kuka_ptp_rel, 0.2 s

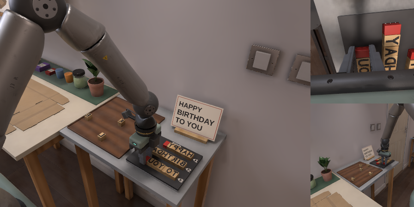R joints 2 34 -18 117 18 32 58, 475 -128 32, 0 0 -100, 100 0 0, 25. Torso joints 495. Base. Camera 15 -483 645, 68 48 -56, 58 -81 2

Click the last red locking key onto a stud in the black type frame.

PTP_REL {A1 0.10, A2 0.28, A3 0.13, A4 -0.02, A5 0.13, A6 -0.25, A7 -0.10}
GRIP(0.0)
